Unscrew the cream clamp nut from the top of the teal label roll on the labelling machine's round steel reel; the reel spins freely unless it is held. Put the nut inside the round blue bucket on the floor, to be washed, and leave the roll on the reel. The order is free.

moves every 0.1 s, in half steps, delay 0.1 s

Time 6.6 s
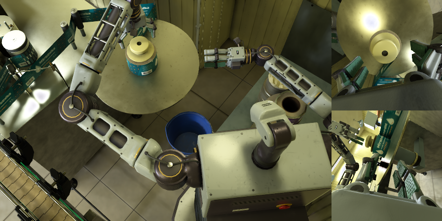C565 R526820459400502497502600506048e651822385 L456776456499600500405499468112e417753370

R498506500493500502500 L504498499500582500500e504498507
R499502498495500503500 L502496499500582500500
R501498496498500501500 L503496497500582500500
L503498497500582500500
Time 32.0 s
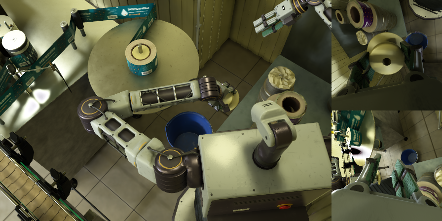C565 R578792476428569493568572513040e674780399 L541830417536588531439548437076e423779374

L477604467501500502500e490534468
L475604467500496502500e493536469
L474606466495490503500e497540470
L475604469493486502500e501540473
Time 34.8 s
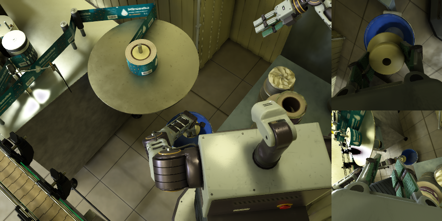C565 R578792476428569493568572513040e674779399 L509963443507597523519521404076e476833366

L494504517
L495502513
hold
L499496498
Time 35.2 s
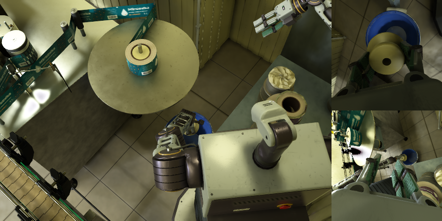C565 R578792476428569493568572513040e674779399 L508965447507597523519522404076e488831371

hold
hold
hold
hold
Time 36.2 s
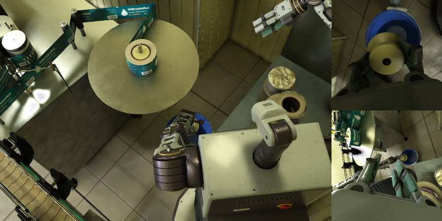C565 R578792476428569493568572513040e673779399 L508966447507597523519522404076e491831372

L509490496497504503500
L509488496
hold
hold
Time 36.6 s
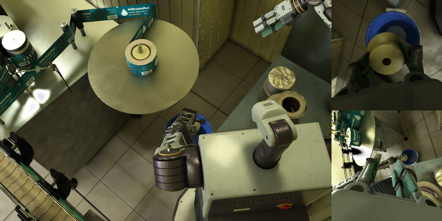C565 R578792476428569493568572513040e673779399 L509965447505597522517521404076e494830373

L499494496500500500500
hold
hold
R499498498
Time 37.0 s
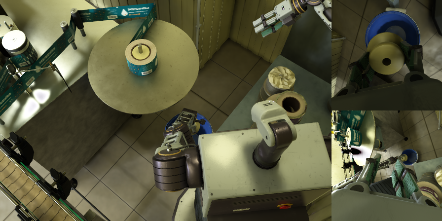C565 R578792476428569493568572513040e673779399 L509965447505598522517520404076e495830373

R497502497 L499496496e511500505
R497508497e495512505 L499504498e503510503
R499516496e495520505 L499512498e498520501
R499524498e495530505 L497522495e498530501
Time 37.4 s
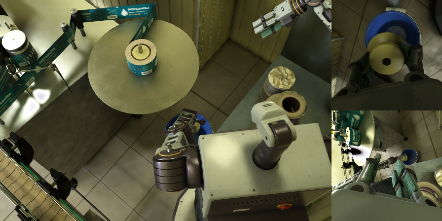C565 R578794476428569493568572513040e673780399 L509967447505598522517520404076e496830373

R499532498e495536505 L499528498e504534501
R499540498e495542505 L499536498e512538503
R499544498e495546503 L501544496e510542501
R499548498e495550503 L499548498e505546497
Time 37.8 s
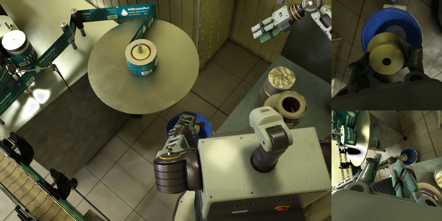C565 R578803476428569493568572513040e674788399 L509975447505597522517520404076e497838373

R499546498e495548503 L499546498e500546498
R497542497e495546505 L500544500e498544500
R499538498e495546505 L501540502e498544500
R499542498e495548505 L500542502e498544500
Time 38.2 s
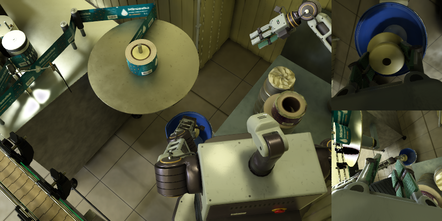C565 R578814476428569493568572513040e674798399 L509986446505597523517521404076e497848373

R499542498e495546505 L500542502e500544500
R497542497e495546505 L500544500e500544500
R499540498e495546505 L500542500e500544500
R499540496e495546503 L500542500e500544500
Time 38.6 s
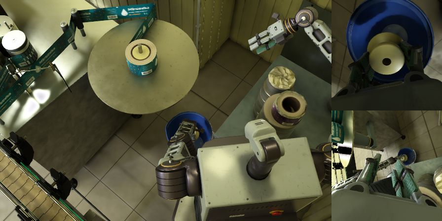C565 R578824476428569493568572513040e674808399 L509996447505597523517522404076e497858373

R499540498e495546503 L500542500e498544500
R499542498e495546505 L500544500e498544500
R499542498e495546505 L500544500e500544500
R499542498e495548503 L500544502e500544500
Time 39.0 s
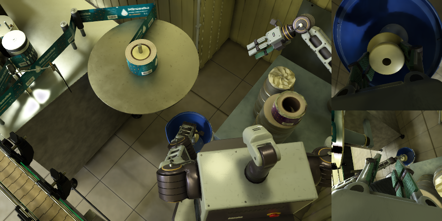C565 R578833476428569493568572513040e674818399 L509999446505597523517521404076e497868373

R499542498e495548505 L500542502e500544500
R499542498e495546505 L500542502e498544500
R499542498e495546503 L500544500e499546498
R499542498e495548503 L500544500e500546500
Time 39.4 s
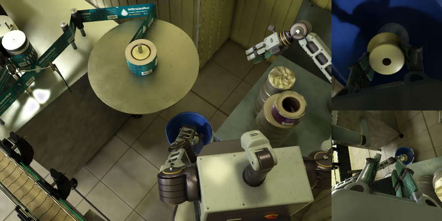C565 R578843476428569493568572513040e674828399 L509999447505597523517521404076e497878373

R499542498e495548503 L500544500e500546500
R497542497e495548505 L500542502e500544500
R497542497e495548503 L500544500e498546500
R499544498e495548503 L500546500e499546498
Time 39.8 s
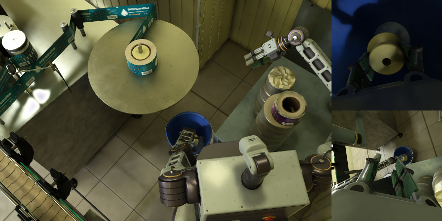C565 R578853476428569493568572513040e674838399 L509999447505597523517521404076e497888373

R499544498e495548503 L500546500e500546498
R499542498e495546503 L500542502e500544500
R499536498e495546505 L500538502e500544502
R499528498e495542505 L500530500e485544500
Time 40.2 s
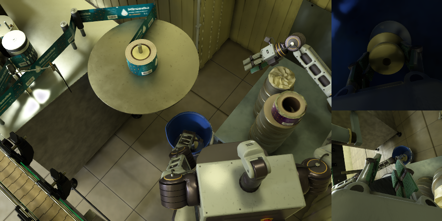C565 R578863476428569493568572513040e674848399 L509999447505597522517521404076e497898373

R499520498e495530505 L500520498e486534498
R499512498e495518503 L499510498e494518500
Le506506501
hold
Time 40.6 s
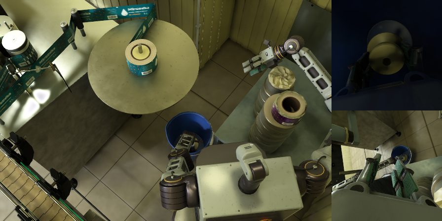C565 R578868476428569493568572513040e673855399 L509999447505598522517520404076e495905373

hold
R499500498
hold
L499496498500500500516
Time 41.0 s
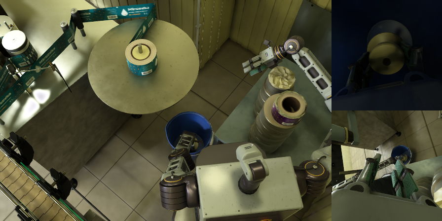C565 R578868476428569493568572513040e673855399 L509999447505598522517520404076e496905373

hold
hold
hold
hold
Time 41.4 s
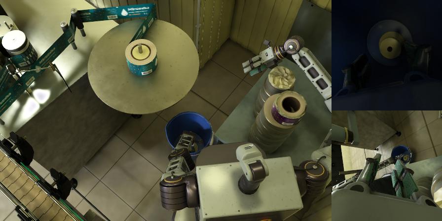C565 R578868476428569493568572513040e673855399 L509999447505598521517520404092e496905373

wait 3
R499494498 L499490496e502496500
R499486498e495488503 L501482496e502488500
R499476498e495478503 L501472496e500478500
R499466498e495470503 L499464496e500468500
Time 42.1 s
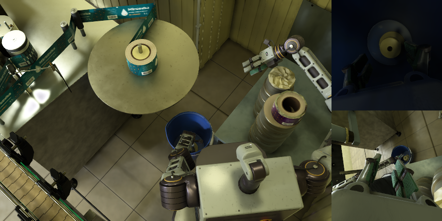C565 R578866476428569493568572513040e673854399 L509999447505598521517520404092e496904373

R499458498e495462503 L499454498e490464498
R499450498e495458505 L499446498e449466491
R499446498e495456505 L499440496e431468488
R499448498e495458505 L498446491e458464493
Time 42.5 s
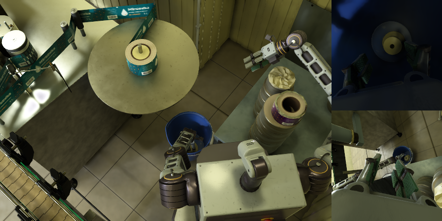C565 R578857476428569493568572513040e673846399 L509999447505598522517520404092e491897373

R499454498e495460505 L501450496e492460498
R499458498e495460503 L499454496e504458499
R499456498e495458503 L499454496e506458500
R499458498e495460503 L499456498e516456502
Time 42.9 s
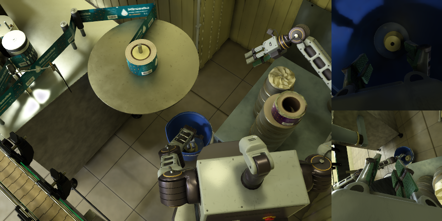C565 R578847476428569493568572513040e673837399 L509999447505598521517520404092e485889371

R499456498e495460503 L500454498e512456503
R499454498e495458505 L500452498e501456502
R499456498e495458505 L499454498e504458501
R499460498e495462503 L497456497e512460501
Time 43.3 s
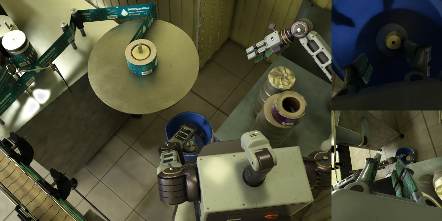C565 R578838476428569493568572513040e673827399 L509999447505598522517520404092e485879372

R499456498e495460503 L501454496e508458502
R499456498e495460505 L501454496e510458502
R499456498e495460505 L499454498e508458502
R499456498e495460505 L499454496e504458501
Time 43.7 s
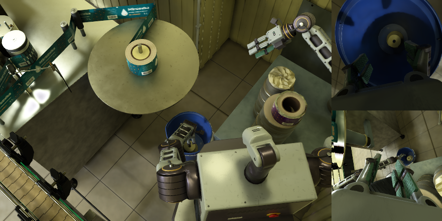C565 R578829476428569493568572513040e673818399 L509999447505598521517520404092e486870372

R499456498e495460505 L499452498e504458501
R499456498e495460505 L499454498e510458502
R497456497e495460505 L499454496e506458501
R497456497e495460505 L500454498e506458501
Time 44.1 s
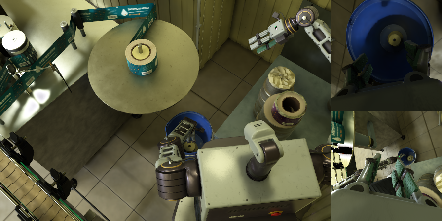C565 R578820476428569493568572513040e673809399 L509993447505598521517520404092e486862372

R499456498e495460505 L499456498e506460501
R499460498e495462503 L499458498e510460502
R499460498e495464503 L499458496e510460501
R499460498e495464503 L499458496e516458502
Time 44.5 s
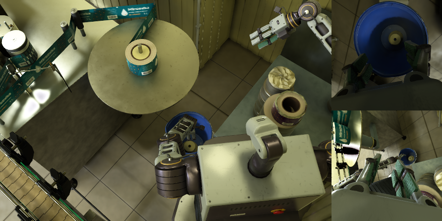C565 R578812476428569493568572513040e673801399 L509985447505598522517520404092e486853372

R499466498e495464503 L501462496e546454508
R499476498e495470503 L500470498e577454514
R499484498e495484503 L501480496e553472510
hold
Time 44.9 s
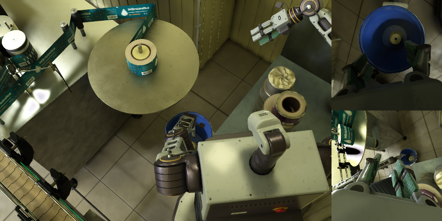C565 R578806476428569493568572513040e673793399 L509979447506598521517520404092e494844373

hold
hold
hold
hold
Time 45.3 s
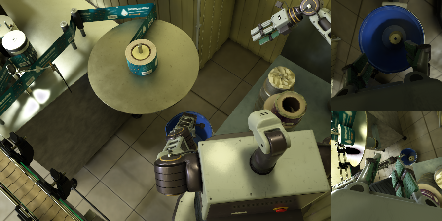C565 R578806476428569493568572513040e673793399 L509979447505598521517520404092e496843373

hold
hold
hold
hold
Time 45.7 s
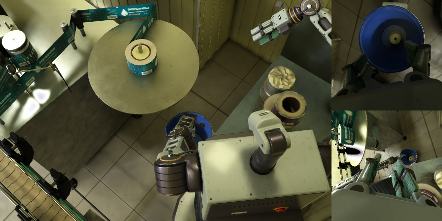C565 R578806476428569493568572513040e673793399 L509979447505598521517520404092e496843373

hold
hold
hold
hold
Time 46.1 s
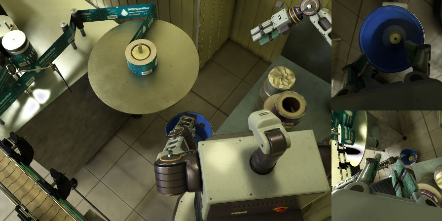C565 R578806476428569493568572513040e673793399 L509979447505598521517520404092e496843373

done
